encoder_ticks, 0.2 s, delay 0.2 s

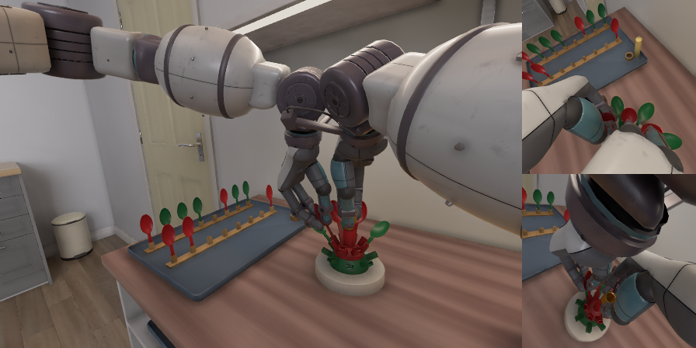R joints 95 25 -63 101 44 -82 43, 784 52 130, 0 0 -100, 93 37 0, 17, tips 21 39 153, 33 76 154, 9 76 153. L joints 133 34 -113 99 85 -79 158, 778 106 109, 17 -44 -88, -5 -90 44, 0, tips 26 -54 150, 33 -71 157, 12 -67 155. Torso joints 413. Base. Camera 348 -146 323, 70 68 -23, 68 -73 -7
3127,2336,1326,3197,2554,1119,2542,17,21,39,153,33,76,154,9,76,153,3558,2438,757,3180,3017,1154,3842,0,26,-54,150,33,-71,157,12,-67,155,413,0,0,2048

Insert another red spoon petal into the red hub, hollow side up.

3130,2334,1327,3199,2554,1117,2544,2,26,61,146,31,66,151,9,66,149,3577,2440,747,3184,3029,1156,3839,23,22,-35,152,33,-86,155,11,-81,153,410,0,0,2048
